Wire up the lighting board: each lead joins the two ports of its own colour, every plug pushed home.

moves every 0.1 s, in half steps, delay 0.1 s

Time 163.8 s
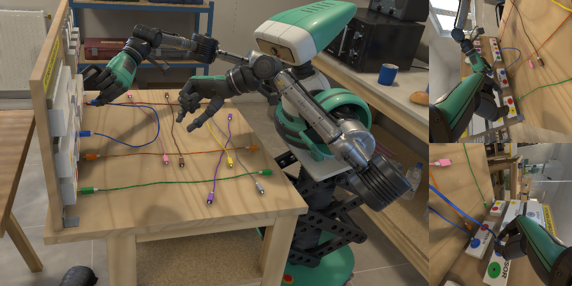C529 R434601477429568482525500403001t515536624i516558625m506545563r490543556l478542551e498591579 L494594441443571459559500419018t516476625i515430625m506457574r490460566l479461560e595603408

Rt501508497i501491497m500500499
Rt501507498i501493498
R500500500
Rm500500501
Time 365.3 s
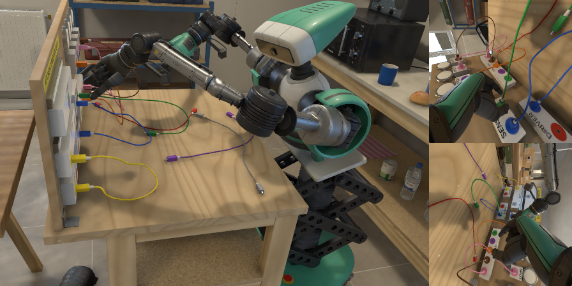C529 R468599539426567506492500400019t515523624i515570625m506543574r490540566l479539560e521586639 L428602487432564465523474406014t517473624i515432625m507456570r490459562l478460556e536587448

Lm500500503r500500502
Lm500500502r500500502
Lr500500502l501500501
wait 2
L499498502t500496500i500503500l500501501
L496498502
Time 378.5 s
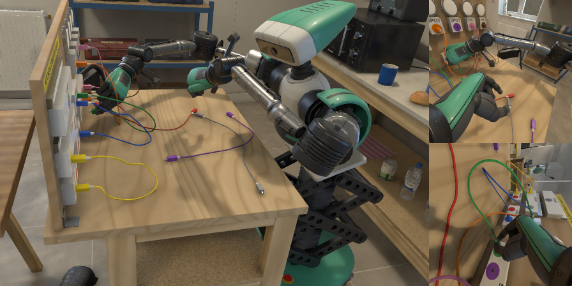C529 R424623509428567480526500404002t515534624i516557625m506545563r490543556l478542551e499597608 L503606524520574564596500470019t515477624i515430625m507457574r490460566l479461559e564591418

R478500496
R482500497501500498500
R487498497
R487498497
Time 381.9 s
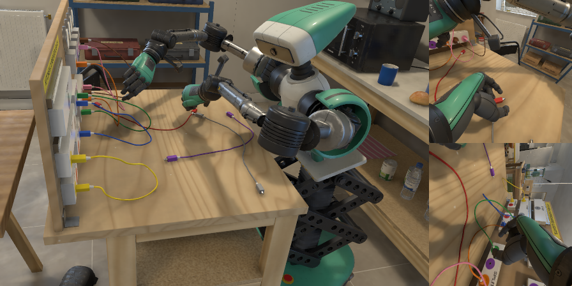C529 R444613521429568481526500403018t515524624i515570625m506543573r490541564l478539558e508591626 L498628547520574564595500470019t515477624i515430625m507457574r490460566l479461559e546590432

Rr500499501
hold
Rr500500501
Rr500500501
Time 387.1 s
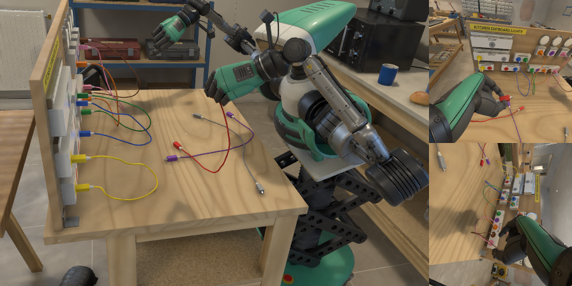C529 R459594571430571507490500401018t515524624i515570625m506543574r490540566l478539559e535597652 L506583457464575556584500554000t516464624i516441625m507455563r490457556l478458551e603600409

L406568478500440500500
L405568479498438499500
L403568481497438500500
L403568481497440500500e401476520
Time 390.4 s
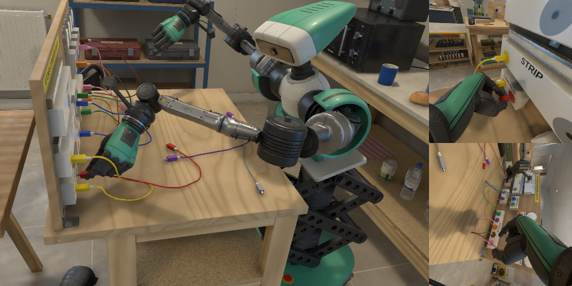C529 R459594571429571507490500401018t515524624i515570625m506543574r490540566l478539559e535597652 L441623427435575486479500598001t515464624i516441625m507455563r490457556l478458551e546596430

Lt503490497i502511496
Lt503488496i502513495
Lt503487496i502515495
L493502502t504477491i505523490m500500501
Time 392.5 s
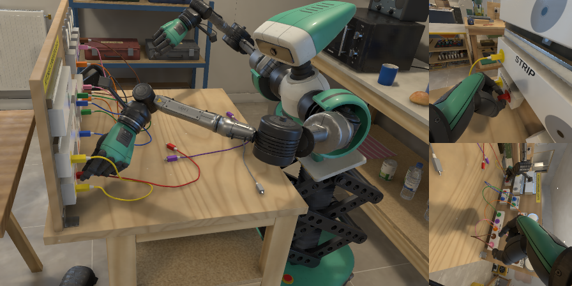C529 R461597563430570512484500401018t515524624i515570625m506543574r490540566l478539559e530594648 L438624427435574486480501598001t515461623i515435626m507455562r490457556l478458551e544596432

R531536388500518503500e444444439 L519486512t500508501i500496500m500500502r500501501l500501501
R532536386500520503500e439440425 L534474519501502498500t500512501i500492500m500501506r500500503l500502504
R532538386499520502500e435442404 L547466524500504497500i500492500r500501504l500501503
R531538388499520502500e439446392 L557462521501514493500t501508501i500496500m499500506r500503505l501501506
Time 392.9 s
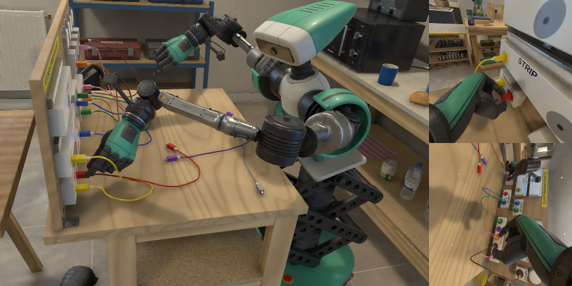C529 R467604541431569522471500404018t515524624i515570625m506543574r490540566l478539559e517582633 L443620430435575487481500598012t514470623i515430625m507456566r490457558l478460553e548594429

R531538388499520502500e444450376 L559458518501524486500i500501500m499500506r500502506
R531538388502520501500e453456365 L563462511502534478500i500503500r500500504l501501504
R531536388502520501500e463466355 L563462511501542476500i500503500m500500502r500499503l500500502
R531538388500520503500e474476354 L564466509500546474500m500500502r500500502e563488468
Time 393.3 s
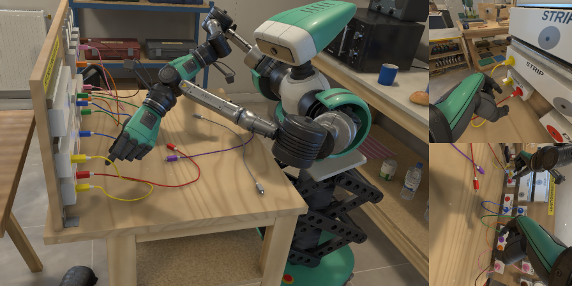C529 R473612519434569531457501410018t515524624i515570625m506543574r490540566l478539559e508573607 L455613434441581498499501600018t515476624i515429625m506457573r490459564l479461559e558591422

R531538388500520503500e487486351 L562464508495548474500l500500501
R531538388500520503500e499496348 L562462508494548472500
R530540392500520503500e510508353 L561464509492548474500
R527542407500522503500e518516369 L560466511491546475500
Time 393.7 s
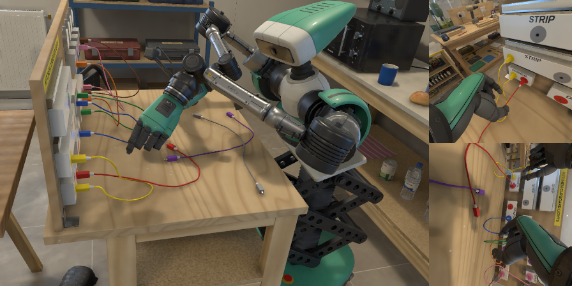C529 R478618499438568540446500416018t515524624i515570625m506543574r490540566l478539559e506572584 L467607436457589511527501596018t515476624i515430625m506457574r490459566l478461560e567589417

R519542426500522503500e512536393 L561466512488546476500
R511536456499520502500e505542425 L561464512486548476500
R506530479499516502500e501536453 L561466512484548478500
R501516496e502516478 L559466512485546481500
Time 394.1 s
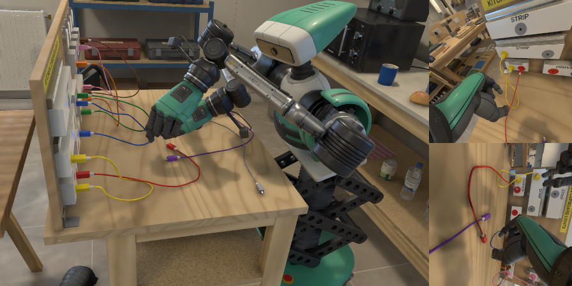C529 R483627484444567549434500425018t515524624i515570625m506543574r490540566l478539559e509578561 L480601438477596515557501582018t515476624i515430625m506457574r490459566l478461560e575588415

Re499506494 L556468513483542482500
R502500501500500500500 L543476510485532486500
L528482506490522490500
L515494504
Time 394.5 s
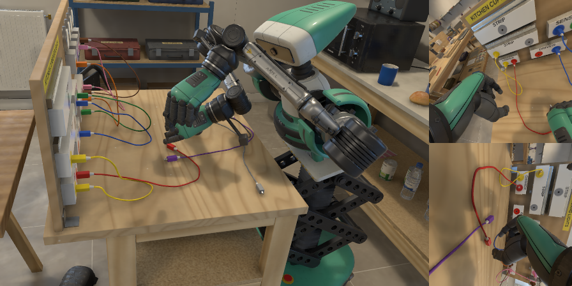C529 R483629484446567551431500428018t515524624i515570625m506543574r490540566l478539559e509580559 L491595440492599508578501563018t515476624i515430625m506457574r490459566l478461560e579587414

hold
R500498500
L500498500500500500500
hold
hold
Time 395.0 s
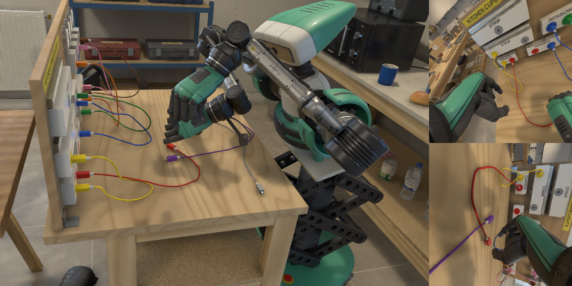C529 R483629484446567552431500428018t515524624i515570625m506543574r490540566l478539559e509580558 L493594441495600507581500559018t515476624i515430625m506457574r490459566l478461560e580587414

R502516501500496500500t500505500i500496500e492516501
R502532501501494498500e479536507
R500536503i500496500e480544503
R499524502t500504500i500496500e487532500
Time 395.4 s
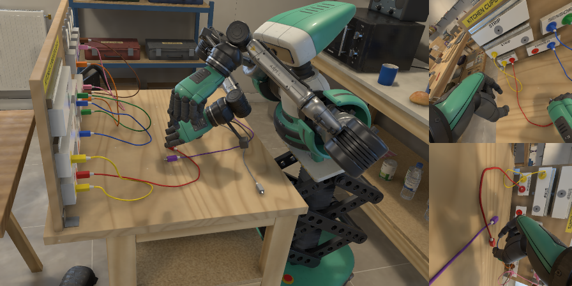C529 R483634484445567550433501426012t515528624i515567625m506543574r490540566l478539559e506585559 L493594441495600507581500559018t515476624i515430625m506457574r490459566l478461560e579587414

R502512501t500504500i500496500e492522501 L502498501
Ri500495500e493522499
Rt500504500i500495500
Rt500504500i500495500
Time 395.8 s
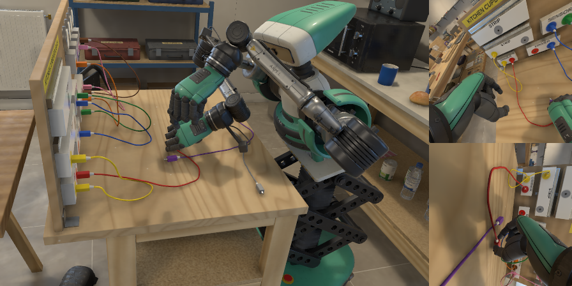C529 R483635484445567550433500426006t515532624i515563625m506543574r490540566l478539559e505589559 L493594441495600507581500559018t515476624i515430625m506457574r490459566l478461560e580587414

R502502501t500504500i501495500
Rt500504500i501495500
Rt500503499i501496499
Rt501510496i502490496m500500498r500500498l501500498
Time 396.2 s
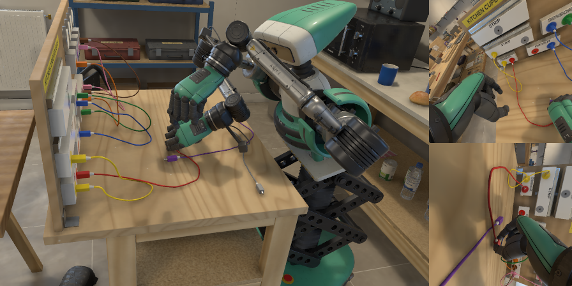C529 R483635484445567550432500426002t515534625i516559626m506543574r490540566l478539559e505589559 L493594441495600507581500559018t515476624i515430625m506457574r490459566l478461560e580587414

Rt502516494i503484493m500500497r500500497
Rt502517493i503484493l501500497
Rt502517494i502484494m500500497r500500497
R500492500499498502500m500500497r500500497l501500498
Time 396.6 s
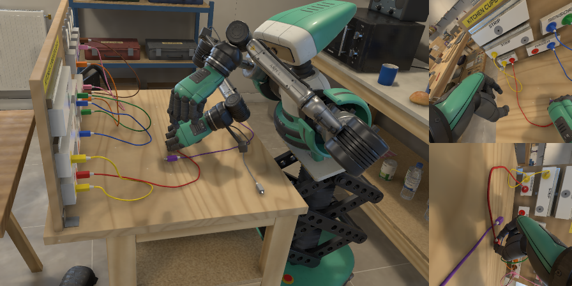C529 R483635484445567551432501426000t515536624i517558625m506543571r490540563l479539556e505589559 L493594441494600507581500559018t515476624i515430625m506457574r490459566l478461560e580587414

R502482501499494502500m500500497l500500498
R496468499496486502500m500500497r500500497l500500498e490496525
R485456493493476502500
R467456484492464504500m500500497r500500497l500501498e481502551
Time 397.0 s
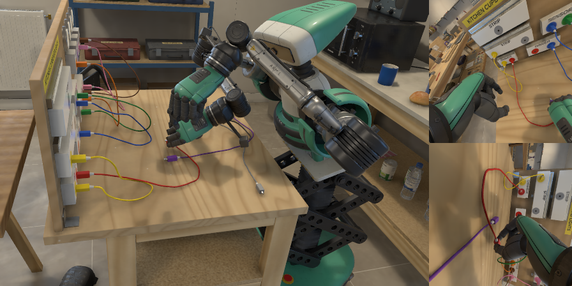C529 R482631483441567546437498422000t515536624i516558625m507543568r490540560l479539554e504588561 L493594441494600507581500559018t515476624i515430625m506457574r490459566l478461560e580587414

R445464473491454505500e479510557
R430478466488448506500m500500497r500501498l500501498
R418484462486446505500
R415488460485444503500
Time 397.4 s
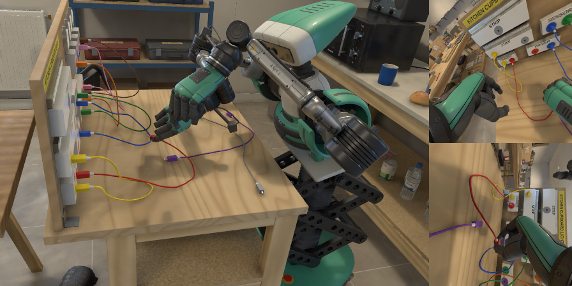C529 R471625477429567520465491407000t515536624i516558625m507544565r491541558l479541552e500590572 L493594441494600507581500559018t515476624i515430625m506457574r490459566l478461560e580587414

R412490457483444502500m500501498r499501499l500501499
R412492460484444501500e490528533
R413492463484446501500e495518516
R416494468484454501500m500501500r500501499
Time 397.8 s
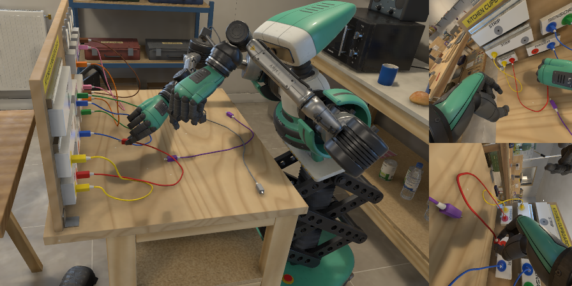C529 R451623466427567482506481402001t515536624i516558625m507545563r490542557l478542551e497597581 L493594441494600507581500559018t515476624i515430625m506457574r490459566l478461560e580587414

R422500473487464500500
R436506478492476501500
R453506486494486501500
R475504493
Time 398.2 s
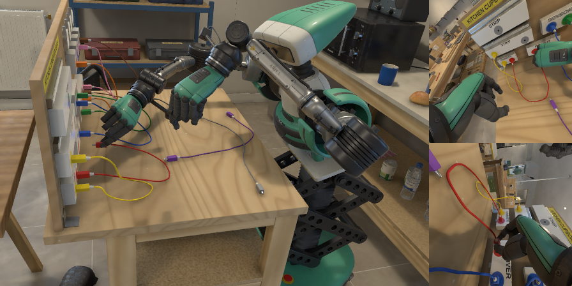C529 R439623461432565466523475406001t515536624i516558625m507545563r490542556l478542551e497600578 L493594441495600507581500559018t515476624i515430625m506457574r490459566l478461560e580587414

R488500499497498500500
hold
hold
hold
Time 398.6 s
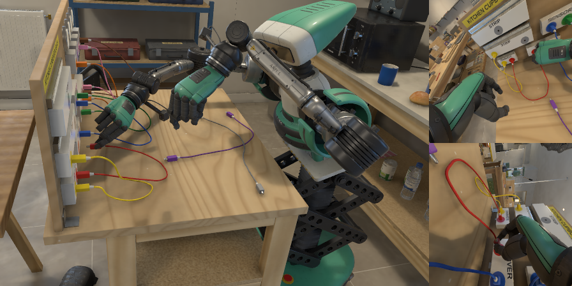C529 R437623461433565464525474407001t515536624i516558625m507545563r490542556l478542551e497603576 L493594441494600507581500559018t515476624i515430625m506457574r490459566l478461560e580587414

hold
R494498498
R488498496500500503500
R484498495
R485500496
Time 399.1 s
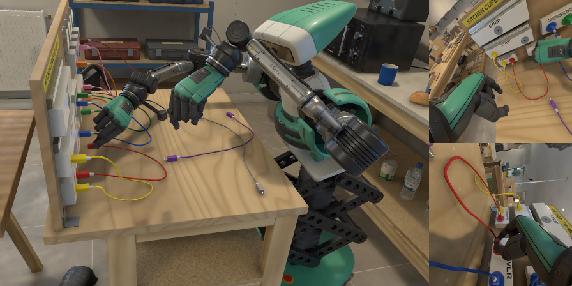C529 R435623460432564464525474407001t515536624i516558625m507545563r490542556l478542551e497603574 L493594441495600507581500559018t515476624i515430625m506457574r490459566l478461560e580587414

R485498496
R487498497
R487500497
R488504499
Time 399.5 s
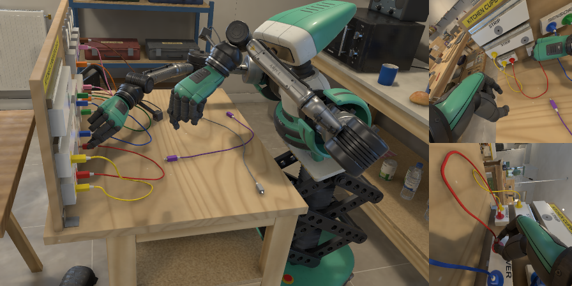C529 R432623459432564464525474407001t515536624i516558625m507545563r490542556l478542551e498604572 L493594441494600507581500559018t515476624i515430625m506457574r490459566l478461560e580587414

hold
R493502502
hold
hold
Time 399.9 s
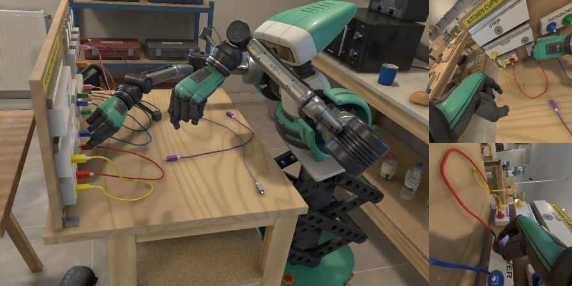C529 R432623459432564464526474407001t516536624i516558625m507545563r490542556l478542551e498605571 L494594441494600507581500559018t515476624i515430625m506457574r490459566l478461560e580587414

hold
R489504501t503525490i504475488
R486506502t504532485i506468483r500501500
R482506504t504532484i506467482
R480506503i505467481
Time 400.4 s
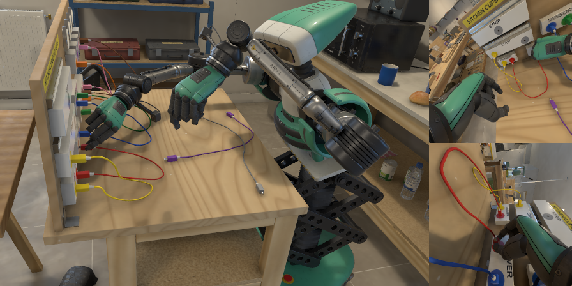C529 R431624459432564464526474407000t517536624i518558625m507545563r490542556l478542551e498606570 L494594441494600507581500559018t515476624i515430625m506457574r490459566l478461560e580587414

R478508503
R475508503
hold
hold
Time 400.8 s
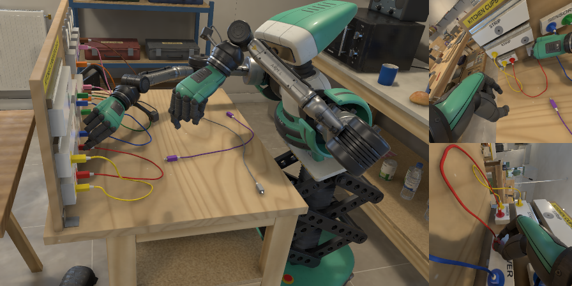C529 R430624459432564463526474407000t517537623i517558625m507545563r490543556l478542551e498607569 L494594441494600507581501559018t515476624i515430625m506457574r490459566l478461560e580587414

hold
R493504502t502524490i504474488
R502500501t500509497i501491497
R503500500t500499500i500501500
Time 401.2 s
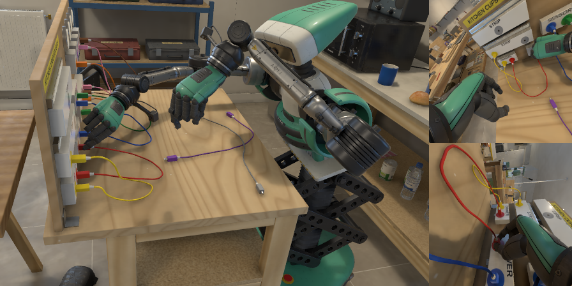C529 R430624459432564463526474407000t517537623i517558625m507545563r490543556l478542551e498606569 L494594441494600507581500559018t515476624i515430625m506457574r490459566l478461560e580587414

R502498501i500501500
R509492505t501498500i500501500
R519484507t501498500i500501500e496478522
R539474515t500494500i499505500m500500502r500499501l500499501e494464541
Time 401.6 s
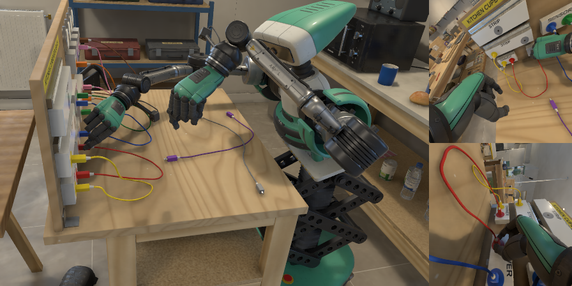C529 R431623459432564464525474407004t517535624i516561626m507545563r490543556l478542551e498606570 L493594441495600507581500559018t515476624i515430625m506457574r490459566l478461560e580587414

R558468522t499489500i499509500m500501504r500500503l500499504e494456554 L500498503500502500500
R574464532503502500500t499491501m500499505r500499504l500499503e498448562 L496498512498508499500
R585466538504504498500t499494501m500498508r500497504l501498506 L492498524494516498500
R591470545507508498500m499498507r500498506l500500503 L483500542491528495500
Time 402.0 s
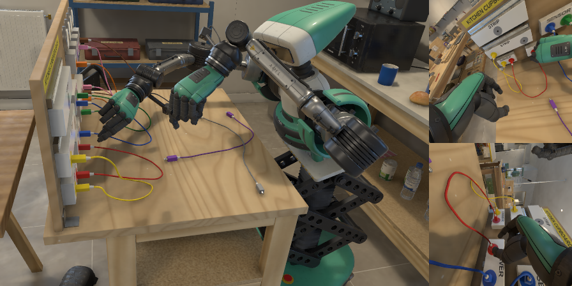C529 R441617463431564465525475406016t516525624i516568626m507546566r490542559l478540554e497597580 L493594441495600507582500557018t515476624i515430625m506457574r490459566l478461560e579587414

R591474553507508498500t499500500l500500503 L475498559486540495500
R584472565507510498500l500500502 L471500571485548493500
R572470576507510498500m500500501r500500502l501499502e516468571 L471500576484552495500e460482522
R557468587508510499500l501499502e522468576 L476504577482554497500e466482521
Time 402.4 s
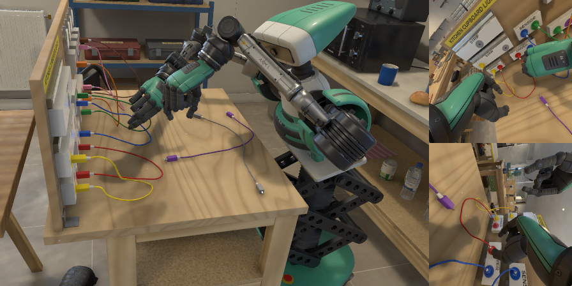C529 R459612474430565471520478404018t515524625i516570626m506543573r490540564l478540558e498590594 L489594452500600499594501535018t515476624i515430625m506457574r490459566l478461560e573585417

R542470596510510497500m500500501e526474578 L481504577483554499500
R526472604510510497500e529484583 L486510580483552499500
R512474608508510496500e532494586 L489512580482552501500
R498478610508510496500e535502583 L493516581483552502500
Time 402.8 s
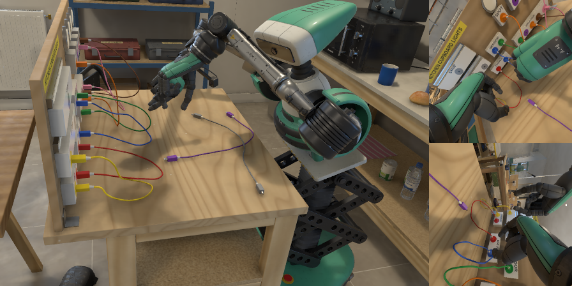C529 R468606493429567479513483402018t515524624i516570626m506543574r490540566l479539560e503585610 L484595467499599486600501499018t515476624i515430625m506457574r490459566l478461560e566581421

R491474609508510499500e539504581 L499514580484554505500
R486478610508510499500e541510575 L506520578485554506500
R481476609508508499500e543512569 L508520577485552509500
R476482610508510496500e543520566 L511526577485552509500
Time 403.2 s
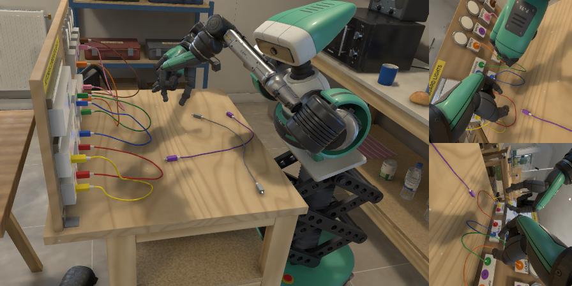C529 R467601515428568487506487401018t515524624i516570626m506543574r490540566l479539560e511586627 L483598482489596476593501462018t515476624i515430625m506457574r490459566l478461560e560581424

R474480609510510497500e543520561 L512524575487552510500
R476480610508510499500e544520554 L517526573489554511500
R478480610508510499500e545520550 L522528570489554514500
R481482609507510498500 L525530570489552514500
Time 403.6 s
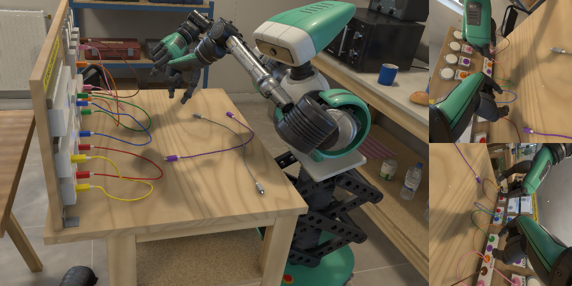C529 R461598540428569496499493400018t515524624i516570626m506543574r490540566l479539560e522591642 L485603499471592473570501428018t515476624i515430625m506457574r490459566l478461560e556584426

R484484609507510498500 L526532568491552515500
R489484605507510498500 L526532568493552515500
R495486598507508498500 L528532565493554515500
R498490574507506498500 L529532563495554516500e490524497
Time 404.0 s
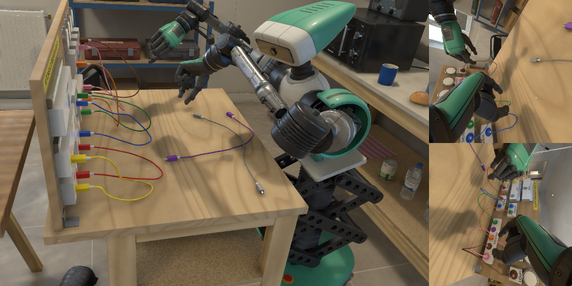C529 R459595559429570503493497400018t515524624i516570626m506543574r490540566l479539560e529595648 L488609512454586479543501410018t515476624i515430625m506457574r490459566l478461560e553587427

R499492550 L532534560499552517500e490528500
R499496524503504500500 L533536558502552517500e492530497
R501496508 L534536557504552518500
L534538557503552520500
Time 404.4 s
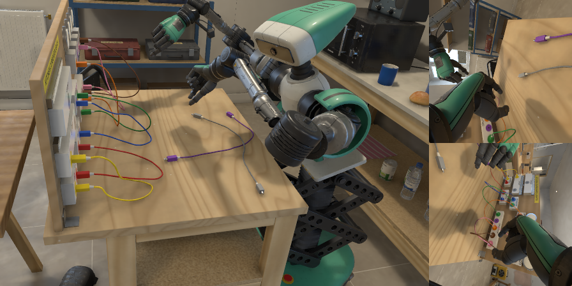C529 R458593571429571507490500401018t515524624i516570626m506543574r490540566l479539560e534598652 L494616527438579499503501400018t515476624i515430625m506457574r490459566l478461560e551594426

L531538554504552518500
L526540545502550517500
R500500500 L520542536503546515500
L513536520504534511500
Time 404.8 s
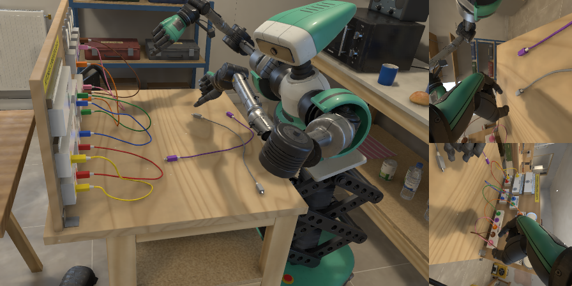C529 R458593571430571508490500401018t515524624i516570626m506543574r490540566l479539560e534598652 L500624538433570523468500405018t515476624i515430625m506457574r490459566l478461560e548603427

L505526509504522508500
L502514501
hold
hold
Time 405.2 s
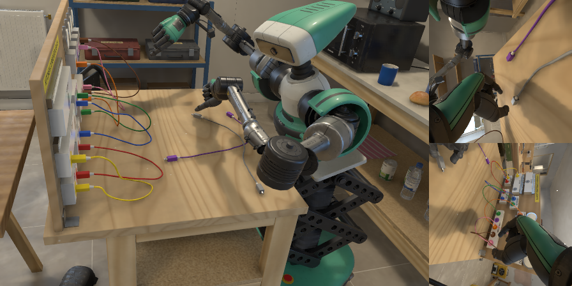C529 R458593571430571508490500401018t515524624i516570626m506543574r490540566l479539560e534598652 L501629540433567533456500410018t515476624i515430625m506457574r490459566l478461560e548608427

hold
hold
L494518495498500499500t500496500i500505500
L488534493e502510497
L489536494t500496500i500505500
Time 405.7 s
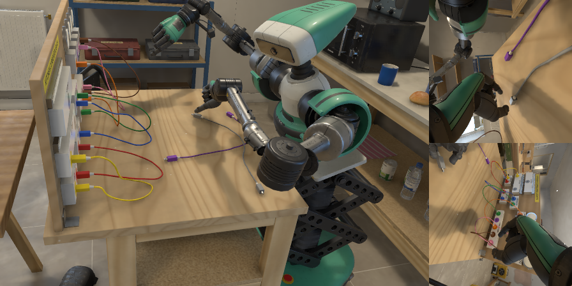C529 R459593571430571508490500401018t515524624i516570626m506543574r490540566l479539560e534598652 L500632539433567532456500410014t515474624i515433626m506457574r490459566l478461560e548609426

L497524498t500496500i500506500
L500512500i500505500
L502506501t499496500i500506500
Lt499496500i500506500
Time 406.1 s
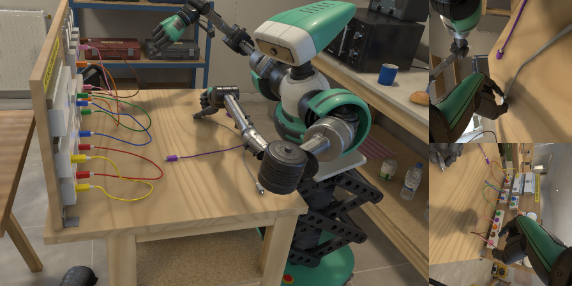C529 R458593571430571508490500401018t515524624i516570626m506543574r490540566l479539560e534598652 L499636539433567532456500410008t516470624i515438626m506457574r490459566l478461560e548610426

Li501506500
Lt500496500i501506500
Lt501497499i501504498
Lt501490497i501510496m500500498r500500499l500500498
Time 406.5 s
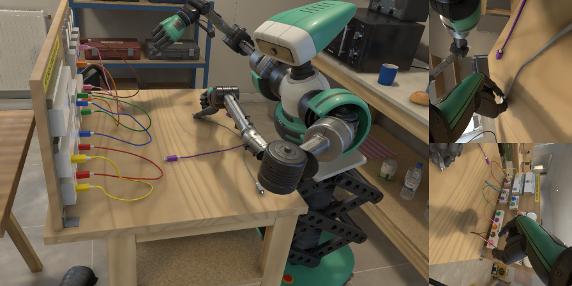C529 R459593571430571508490500401018t515524624i516570626m506543574r490540566l479539560e534598652 L499636539433567532456500410003t515468625i516443626m506457574r490459566l478461560e548610426

Lt502484494i503516493m500500497r500500497l501500497
Lt502482494i503517493
Li503518493m500500497r500500497l501499497
Lm500500497r500500497
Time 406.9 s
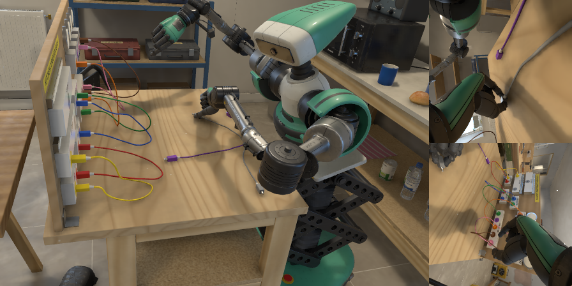C529 R458593571430571508490500401018t515524624i516570626m506543574r490540566l479539560e534598652 L499636539433567532456500410001t515466624i516444625m506456571r490459563l479461557e548610426

L501494498501498498500m500500497l500500498
L501486498502496497500i503517493m500500497r500500497l500500498
L496472495505492496500
L491458488507490498500m500500497r500499497l500499498
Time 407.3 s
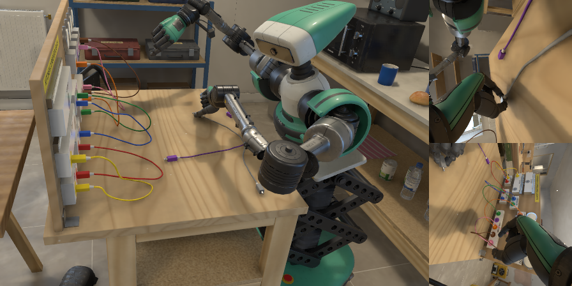C529 R458593571430571508490500401018t515524624i516570626m506543574r490540566l479539560e534598652 L499634539434568532458501409001t515466624i516444625m506456568r490460560l479460554e548610426

L483444477508486496500
L473430464509484495500m500500497r500499498l500499498
L462424451512482494500e525480481
L454422439511484496500m500499498r499499498e527482481
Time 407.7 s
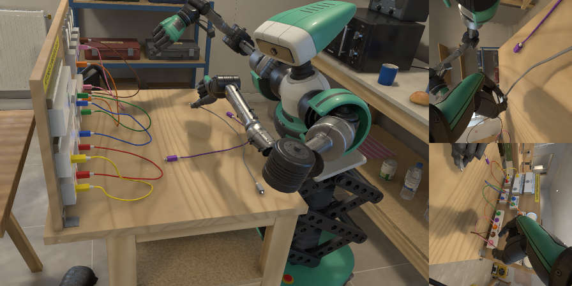C529 R458593571430571508490500401018t515524624i516570626m506543574r490540566l479539560e534598652 L495622533433568530467508406001t515466624i516444625m506456565r490459557l478459552e551607424

L448422430511484496500e526486482
L446420426511484496500e520490487
L446424426511484496500e516490489
L445424427510484497500
